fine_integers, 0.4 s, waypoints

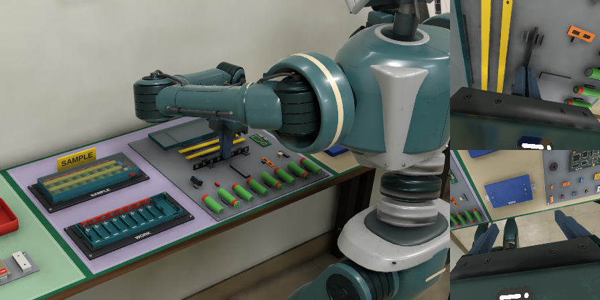R 312 -314 241, 0 0 -100, 0 -100 0, 110. L 433 83 21, 0 0 -100, -100 1 0, 3. Base. Camera -739 1025 934, 67 -54 -52, -60 -80 5
31178,-31386,24063,-31408,5,-4,11000,43310,8257,2078,22123,-22234,-28,274,0,0,0

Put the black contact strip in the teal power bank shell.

31180,-31385,24062,-31409,5,-5,11000,42950,9147,4726,23067,-21240,-33,46,22,5,-3
